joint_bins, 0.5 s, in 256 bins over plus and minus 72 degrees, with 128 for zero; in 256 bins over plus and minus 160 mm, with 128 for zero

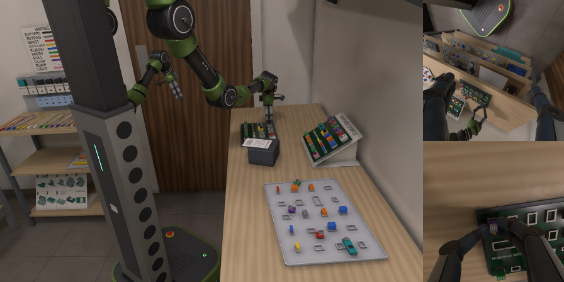R joints 2 28 65 22 -63 139, 680 -217 43, -5 -5 -100, -84 -54 7, 13, tips 0 -15 145, 12 14 147, -12 15 146. L joints 6 -3 130 0 -101 -132, 441 190 187, 0 -48 -88, 68 64 -36, 126, tips 0 75 145, 12 -74 147, -12 -74 147. Torso joints 671. Base. Camera -617 -991 679, 66 61 -44, 64 -76 -10

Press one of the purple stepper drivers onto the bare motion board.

128 129 122 129 132 126 1 128 127 129 128 128 128 128 128 128 128 128 127 128 128 128 255 128 128 128 128 128 128 128 128 128 128 128 128 128
